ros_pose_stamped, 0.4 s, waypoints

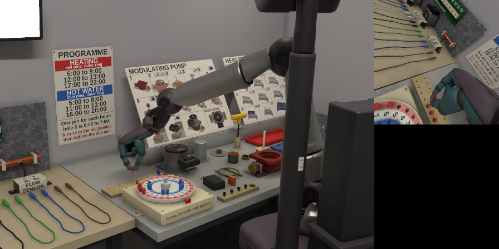R 402 400 84, 0 0 -100, 61 79 0, 0, tips 15 37 124, 17 57 125, 6 44 67, -9 40 59, -21 40 53. Base. Camera -823 703 585, 89 -35 -28, -36 -93 1
pose: {position: {x: 0.4018, y: 0.3998, z: 0.0839}, orientation: {x: 0.325, y: 0.946, z: 0.000, w: 0.002}}
gripper: {position: 0.0000}
thumb: {thumb_x: 0.0151, thumb_y: 0.0367, thumb_z: 0.1238}
index: {index_x: 0.0165, index_y: 0.0566, index_z: 0.1248}
middle: {middle_x: 0.0062, middle_y: 0.0440, middle_z: 0.0671}
ring: {ring_x: -0.0095, ring_y: 0.0401, ring_z: 0.0589}
little: {little_x: -0.0211, little_y: 0.0397, little_z: 0.0533}
base: {forward: 0.0000, left: 0.0000, turn_left: 0.000}

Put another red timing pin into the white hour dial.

pose: {position: {x: 0.3153, y: 0.3748, z: 0.1144}, orientation: {x: 0.276, y: 0.961, z: 0.002, w: 0.000}}
gripper: {position: 0.0002}
thumb: {thumb_x: 0.0160, thumb_y: 0.0466, thumb_z: 0.1207}
index: {index_x: 0.0180, index_y: 0.0472, index_z: 0.1215}
middle: {middle_x: 0.0062, middle_y: 0.0440, middle_z: 0.0637}
ring: {ring_x: -0.0105, ring_y: 0.0418, ring_z: 0.0564}
little: {little_x: -0.0212, little_y: 0.0410, little_z: 0.0516}
